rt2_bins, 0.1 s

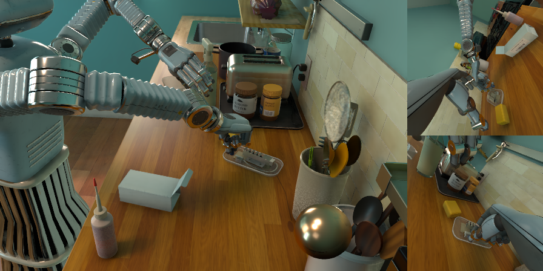R 641 111 64, -1 0 -100, 56 83 -1, 0, tips 19 77 126, 17 99 127, 7 69 80, -10 63 64, -21 62 56. L 494 219 175, 48 21 -85, -64 74 -17, 102, tips 16 -30 127, 25 -148 128, 6 -148 128, -11 -149 122, -28 -152 106. Camera 762 -684 612, -21 82 -54, 96 27 3

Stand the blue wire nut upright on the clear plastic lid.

0 127 142 128 128 129 133 255 128 128 128 128 128 128 128 128 128 128 128 127 128 128 128 128 128 128 128 128 128 14 128 128 128 128 128 128 128 128 128 128 128 128 128 128 128
